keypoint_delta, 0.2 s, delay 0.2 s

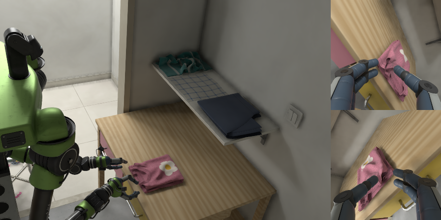R -10 1298 1163, 81 41 42, 5 66 -75, 29, tips 0 -24 146, 12 23 147, -12 23 147. L -92 1298 1321, 81 40 42, 55 -77 -33, 30, tips 0 24 146, 12 -23 146, -12 -23 147. Base. Camera 2104, 6 58 81, 99 -10 0

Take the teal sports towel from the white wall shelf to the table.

R500496500501504497500498504t500500500i500500500m500500500 L500496499498504502503497499t500500500i500501500m500500500 B500500500
